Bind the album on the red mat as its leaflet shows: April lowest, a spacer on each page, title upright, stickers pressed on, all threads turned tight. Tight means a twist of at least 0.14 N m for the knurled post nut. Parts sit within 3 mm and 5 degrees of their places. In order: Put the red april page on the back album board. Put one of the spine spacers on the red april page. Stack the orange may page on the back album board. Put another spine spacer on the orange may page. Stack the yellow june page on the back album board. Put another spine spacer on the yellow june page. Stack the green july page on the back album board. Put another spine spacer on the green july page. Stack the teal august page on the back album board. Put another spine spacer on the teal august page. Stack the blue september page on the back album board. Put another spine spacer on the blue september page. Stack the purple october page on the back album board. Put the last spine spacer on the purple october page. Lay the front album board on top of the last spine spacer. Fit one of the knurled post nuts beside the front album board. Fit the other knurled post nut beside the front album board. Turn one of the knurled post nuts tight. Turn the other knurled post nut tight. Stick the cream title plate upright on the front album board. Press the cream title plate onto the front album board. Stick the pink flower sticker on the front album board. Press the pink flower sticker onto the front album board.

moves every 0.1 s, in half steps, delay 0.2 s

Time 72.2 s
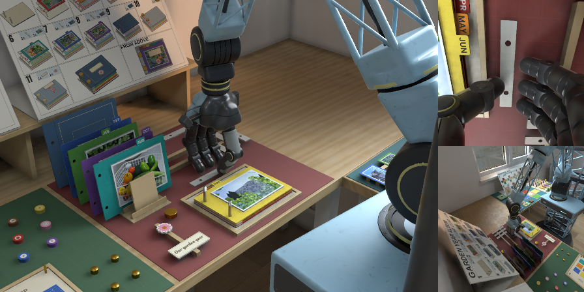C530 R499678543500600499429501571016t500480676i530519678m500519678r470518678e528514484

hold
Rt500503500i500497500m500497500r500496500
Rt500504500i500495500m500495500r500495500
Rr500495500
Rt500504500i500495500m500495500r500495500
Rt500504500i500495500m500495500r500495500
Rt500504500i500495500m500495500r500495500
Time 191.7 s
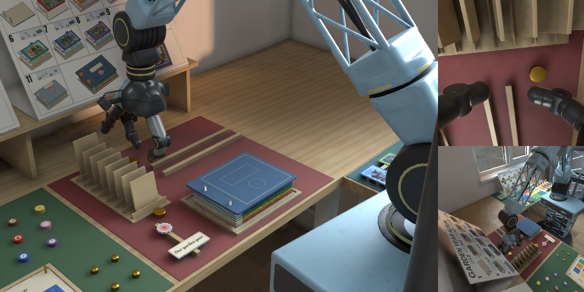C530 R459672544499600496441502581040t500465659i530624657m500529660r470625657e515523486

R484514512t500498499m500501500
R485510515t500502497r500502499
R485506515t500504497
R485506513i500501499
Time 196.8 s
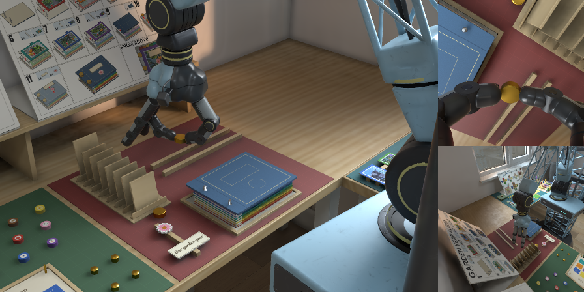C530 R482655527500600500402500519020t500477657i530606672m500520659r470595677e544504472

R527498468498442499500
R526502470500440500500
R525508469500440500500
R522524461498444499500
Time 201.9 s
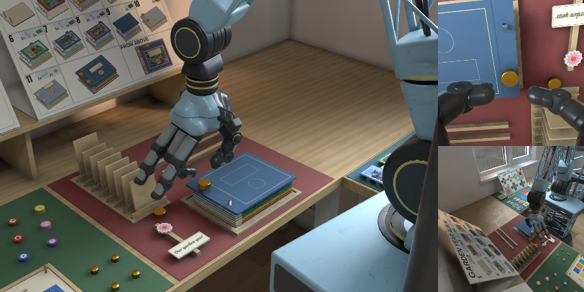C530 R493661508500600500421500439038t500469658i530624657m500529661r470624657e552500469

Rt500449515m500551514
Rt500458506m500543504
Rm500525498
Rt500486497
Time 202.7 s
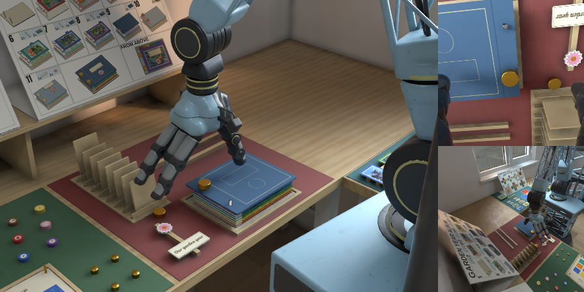C530 R493661508500600500421500439153t500408676i530624657m500591678r470624657e552500469

R488476497500498500500t500510499m500490500
R483472495t500510499m500490500
R471474491500496500500t500509500m500489500
R464480488500496500500t500508500m500490500
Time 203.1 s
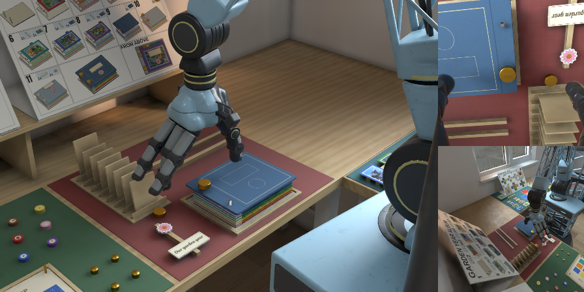C530 R491657508500600500421500438138t500418676i530624657m500579678r470624657e554500467

R458490486500494500500t500507500m500489500
R456496487500494500500t500506500m500489500
R456500485500494500500t500507500m500489500
R456504485500494500500t500507500m500489500e471508502
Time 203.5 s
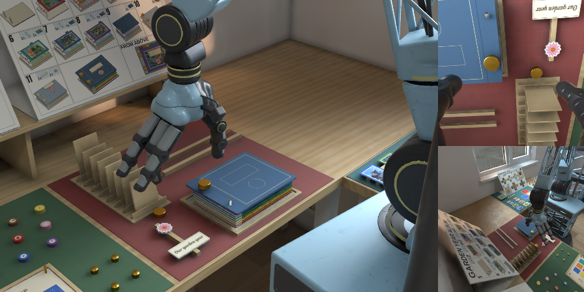C530 R484654506500600500423500436119t500426676i530625657m500568678r470624657e552500466

R458512486500492500500t500508499m500488500e466510502
R462520487499492502500t500508499m500488500
R469532491499494502500t500509500m500488500
R479538493500494500500t500509500m500488500
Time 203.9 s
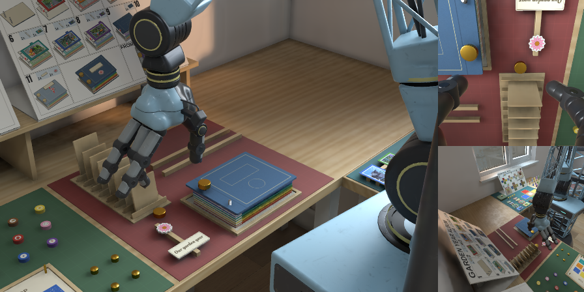C530 R476655503501600500427501432098t500433676i530625657m500554678r470624657e546501467

R487544494500494500500t500509500m500488500
R492544499t500510500m500488500
R498544499501498503500t500509500m500488500
R498540499501498503500t500510500m500494500
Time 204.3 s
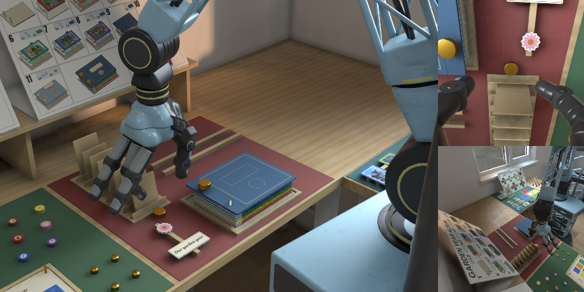C530 R472665501501600499429500429071t500444676i530625657m500539678r470624657e537506472

R501534498t500510500m500495500
R500526500500498500500t500512500m500496500
R500516500t500512500
Rt500512500
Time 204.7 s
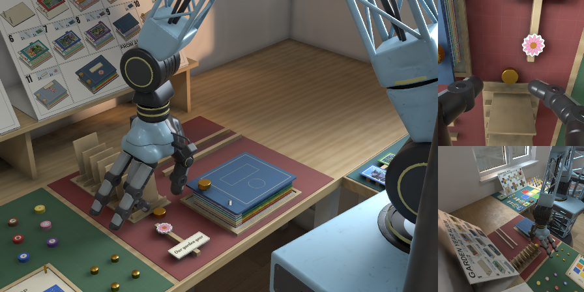C530 R471672501500600500430500428052t500455676i530625657m500531678r470624657e533509474

Rt500501500m500497500
Rt500507498i500498502m500488496r500497503
Rt500502500i500500499m500501500r500501500
R502504501t500505500m500503501
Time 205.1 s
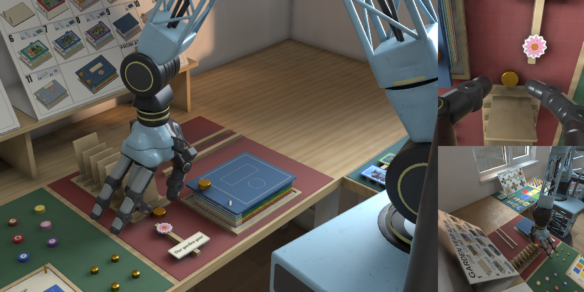C530 R471673501500600500431500428039t500463676i530624657m500526678r470624657e532509475

R501518503t500501500i500501499m500504501
R499530502t500506498i500501499m500490497r500498502
R499530502t500502500i500505496m500501500r500501499
R500518500
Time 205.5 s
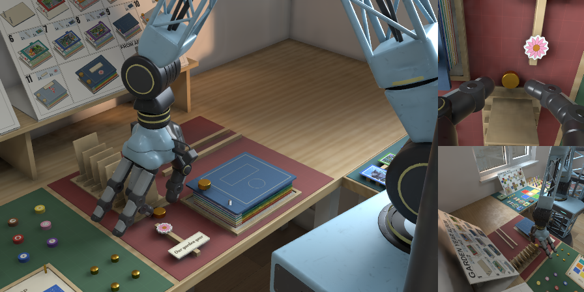C530 R471676502500600500431500428034t500468675i530621660m500525677r470624658e530510476

R500508500
R500502500
hold
Rm500502501
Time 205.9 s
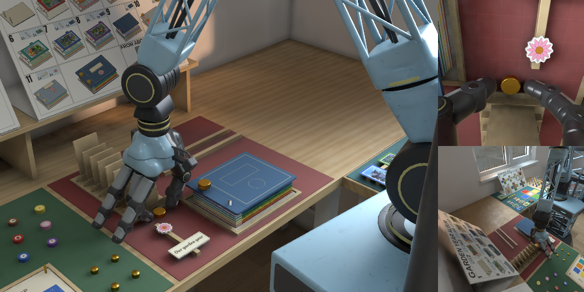C530 R471678502500600500431500428035t500469675i530623658m500527678r470623658e528511477

Ri500501498
Rt500503500m500497500
Rt500506500m500494500
Rt500510500m500490500
R500502500500498500500t500502500m500499500
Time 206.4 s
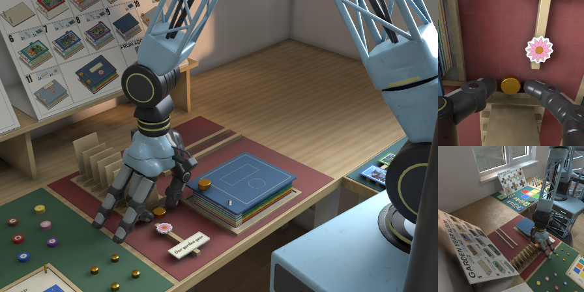C530 R471678502500600500431500428031t500471675i530620661m500525678r470623658e528511477

Rt500503499i500504497m500495498r500500499
R500504500500498500500t500505498i500499500m500491497r500495504
R500502500500498500500i500495504r500492507
R500502500i500492506m500493498r500492506
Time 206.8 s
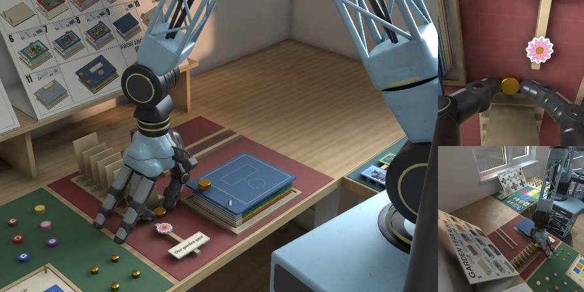C530 R471678502500600500431500427022t500475675i530620661m500520677r470620661e528511477

R500502500499498502500t500506499i500492506r500494504
Rt500505499i500492506r500495503
R500502500500498500500i500492505r500493504
R498502499500498500500t500505499i500492505r500492505
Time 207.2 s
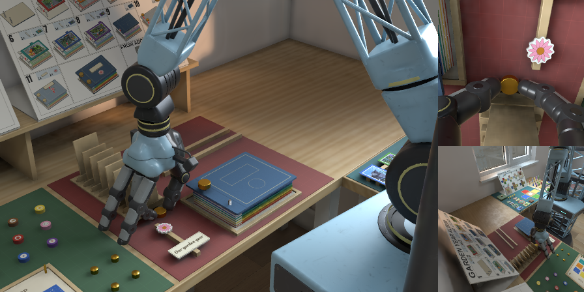C530 R471678502500600500432500427020t500476675i530612667m500519677r470611668e528511477

Ri500495503r500492505
R500502500499498502500i500495503r500493504
R500494500
R500480500498504499500
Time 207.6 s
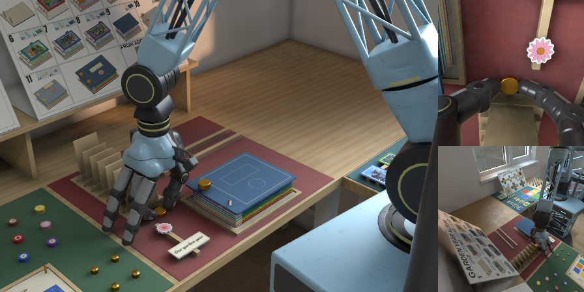C530 R471678502500600500433500426020t500476675i530604672m500519677r470602674e528511477

R513460499498506499500
R534442498500506500500
R560432494t500506498i500499500m500493498r500498501
R578428491
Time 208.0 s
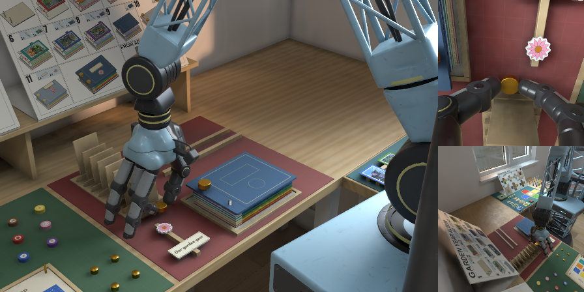C530 R473673501500600500431500427020t500476675i530601674m500519677r470599675e531510476

R595444492
R607468491i500497501
R598498491
R580518492i500496502
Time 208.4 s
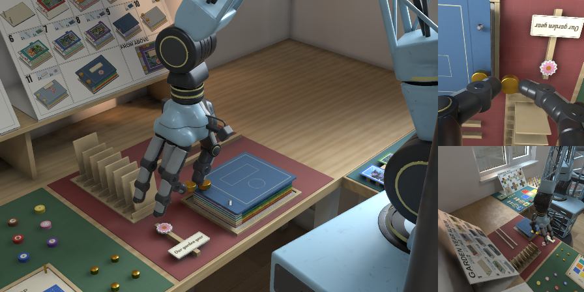C530 R492660500499600500431500428020t500476675i530600674m500519677r470598675e554499465

R550522496
R523512497
R506502501
hold
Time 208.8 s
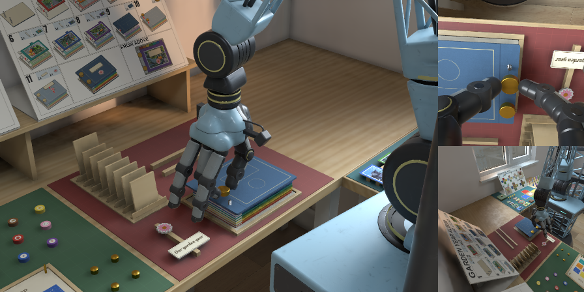C530 R504663498500600500431500428020t500476675i530596676m500519677r470598676e558498464

hold
R504500495
R509502489
R512502488
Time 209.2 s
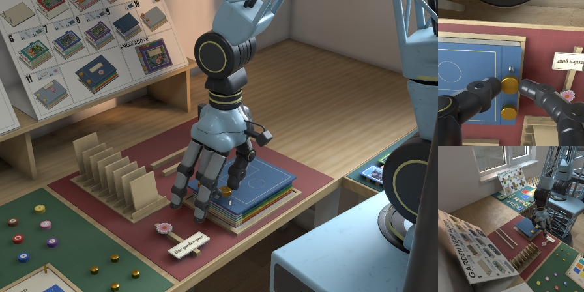C530 R504663498500600500431500428020t500476675i530596676m500519677r470598675e558498464

R511504490
R507506494
R502508496
R497506501
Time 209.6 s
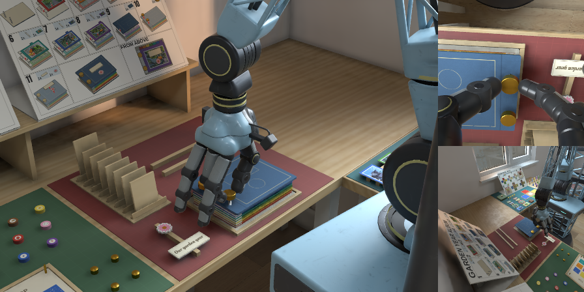C530 R506664496500600500431500428020t500476675i530596676m500519677r470598675e559498463

R497504503
R499504502
R502506501
R503506499
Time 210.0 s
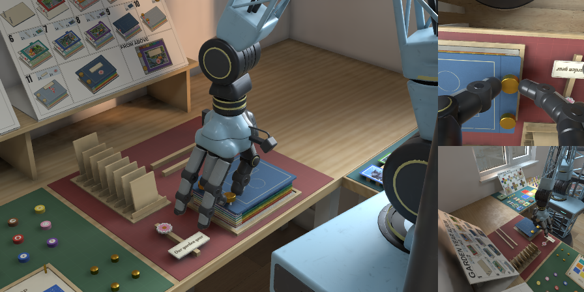C530 R506665496500600500431500428020t500477675i530596676m500519677r470598675e558498464

hold
Rt500504499i500499500m500491497
hold
hold
R500500500
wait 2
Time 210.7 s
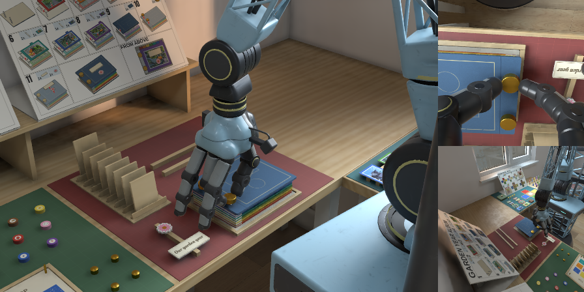C530 R506665496500600500431500428020t500477675i530595676m500520677r470598675e557498464

hold
R500500500
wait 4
R500500500
hold
hold
hold
Rt500502500m500494498
Rt500501500m500499500
Rt500499500m500501500
hold
Rt500499500m500501500
Rt500499500m500501500
Rt500496500m500504500
Rt500493500i500512494m500506500r500511494
Rt500493500i500517491m500506500r500516490
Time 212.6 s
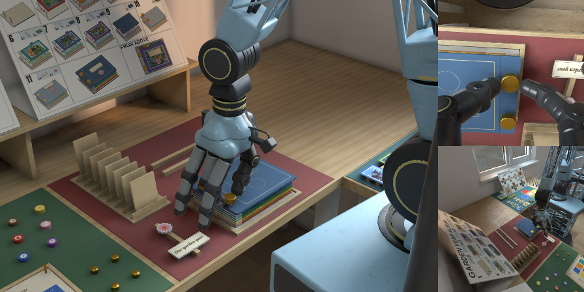C530 R506665496500600500431500428024t500475675i530595676m500522678r470598676e557498464

Rt500496500i500517490r500516490
R500494500i500516489r500513490
R503476499i500514489r500512490
R503466499i500511492r500509492
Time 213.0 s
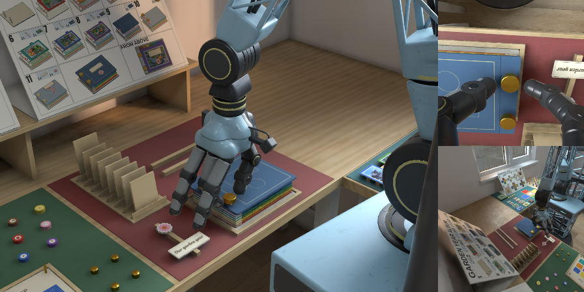C530 R506665496500600500431500428035t500469675i530609669m500527678r470611668e557498464

R503474499t500500501r500507495
R500492500i500503498
Ri500501499
hold
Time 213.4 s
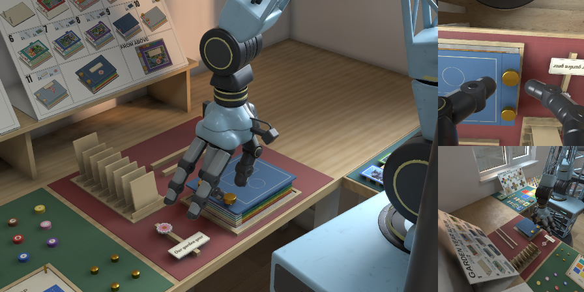C530 R506660496500600500431500428036t500469676i530624658m500528678r470624657e562497460

hold
Rt500496502i500499501m500505502r500497502
Rt500478506i500493505m500522505r500488509
Rt500460505i500480513m500538504r500478515
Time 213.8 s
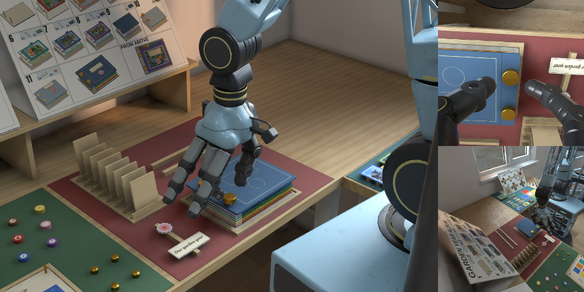C530 R506660496500600500431500428037t500469676i530622659m500528678r470624657e562497460

Rt500447499i500472516m500552499r500472517
Rt500455494i500476513r500477513
Rt500472494i500486507
Rm500511497
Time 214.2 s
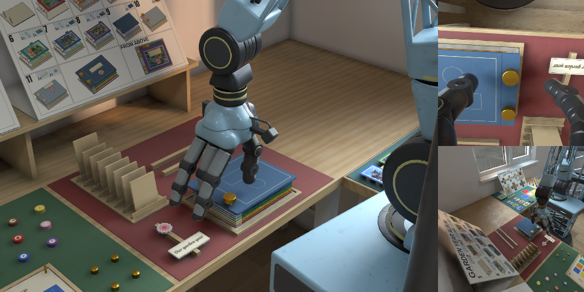C530 R506660496500600500431500428123t500427682i530600674m500573682r470600673e562497460

Rt500495498m500506498
Rt500499499i500498501m500503499r500498501
R500476500500496500500t500503499i500495500m500497499r500495500
R500442500500492500500t500506499i500492500m500492499r500492500
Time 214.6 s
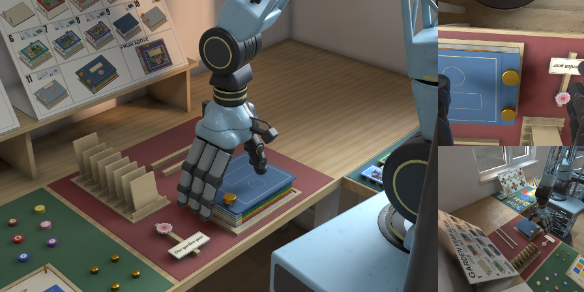C530 R506660496500600500431500428153t500409677i530591678m500589679r470591678e562497460

R500408500500486500500t500509500i500490500m500490500r500490500
R500394500500480500500t500510500i500490500m500490500r500490500
R500396500500468500500t500509500i500490500m500490500r500490500
R500406500498452499500t500507500i500490500m500489500r500490500
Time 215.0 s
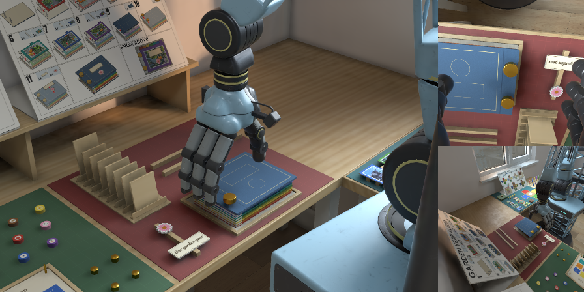C530 R506650496500600500434500425144t500415676i530582679m500581678r470583679e570495453

R499432502498442499500t500506499i500490499m500489499r500490499
R498456504499438497500t500506500i500490500m500489500r500490500
R500478500501436498500t500507499i500489500m500489500r500489500
R499490502500436500500t500508499i500489500m500489500r500489500
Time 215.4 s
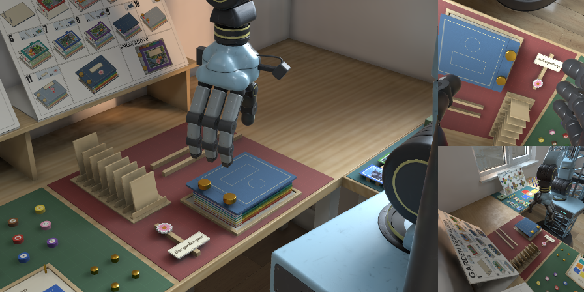C530 R506631496500600500460500408121t500424677i530570678m500569678r470570678e582494442

R502500501500438500500t500509500i500489500m500488500r500489500
R499506502500438500500t500509500i500489500m500488500r500489500
R500516500500438500500t500510500i500489500m500488500r500489500
R500528500500438500500t500510500i500488500m500488500r500488500
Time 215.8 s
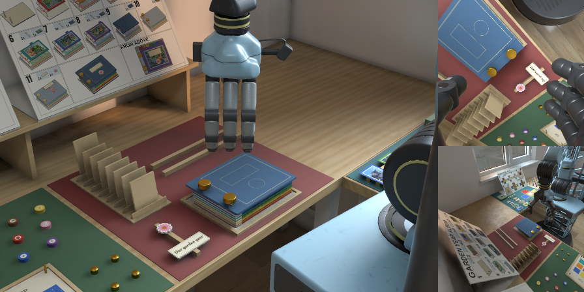C530 R506629497500600500509500400097t500434676i530555678m500554678r470556678e583494442

R500550500500442500500t500510500i500488500m500488500r500488500
R500572500500448500500t500510500i500488500m500488500r500488500
R500588500500462500500t500510500i500488500m500488500r500488500
R502594501500476500500t500511500i500489500m500495500r500488500
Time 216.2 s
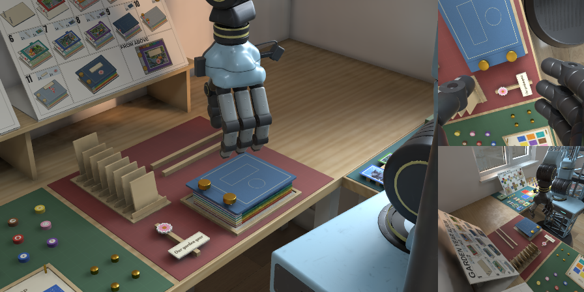C530 R506636497500600499550499413072t500444676i530542678m500539678r470542678e577494447

R500594500502484501500t500511500i500495500m500495500r500494500
R500592500502486501500t500512500i500496500m500497500r500495500
R500578500502490501500t500512500r500498500
R500558500i500499500m500499500r500499500
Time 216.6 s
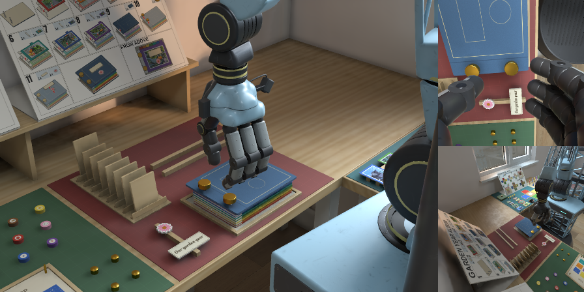C530 R506653497501600499564499423054t500454676i530531678m500532678r470530678e567495455

R500532500t500507498i500495499m500495499r500495499
R501512498t500502500i500499500m500499500r500499500
Rt500503500
Rt500506499i500498499m500498500r500499499
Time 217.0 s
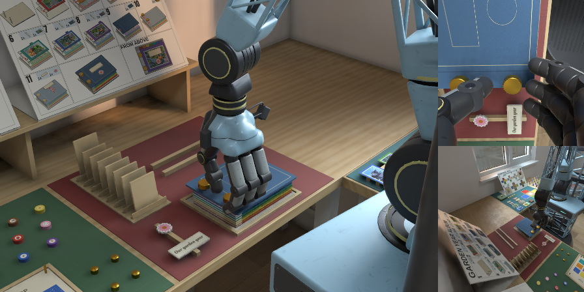C530 R506665497501600500567499426040t500465676i530529678m500529678r470528678e556498463

Rt500500501i500501500m500501500r500502500
Rt500502500i500499500m500499500r500499500
R502500501500504500500t500504501i500496501m500496501r500496501
R502500501500508500500t500508500i500492500m500493500r500492500
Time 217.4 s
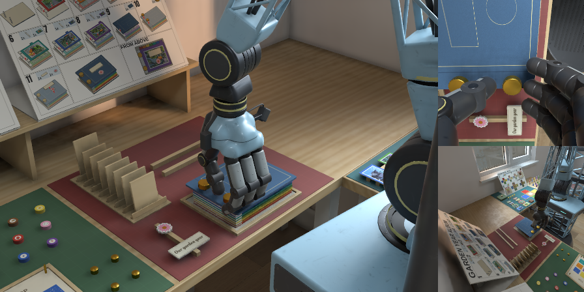C530 R506666496501600500567500426035t500469676i530527678m500527678r470527678e556498463

R500500500500510500500t500511500i500495500m500495500r500495500
R499500502500518500500t500505500i500495500m500494500r500494500
R499500502500546500500t500505500i500496500m500500499
R501500503500570500500t500502499i500498500m500497499r500499500
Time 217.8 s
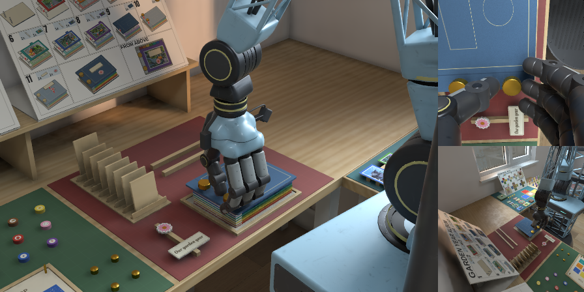C530 R506666496501600500563500422023t500476676i530521678m500523678r470521678e556498463

R500500500500582500500t500505498i500498499m500495498r500498499
R502500501500584500500t500507497i500498499m500494499
R502500501500586500500r500498499
R502500501500584500500t500507498i500497499m500492498r500497499
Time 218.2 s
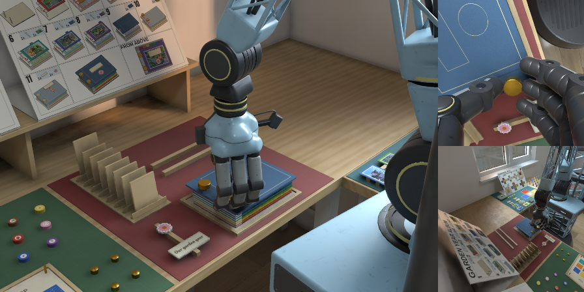C530 R506666497501600500527500404022t500478676i530518678m500524678r470519678e556498462

R503500499500584500500m500491498
R501498498500584500500
R501498498500580500500
R500500500500574500500i500499500r500499500
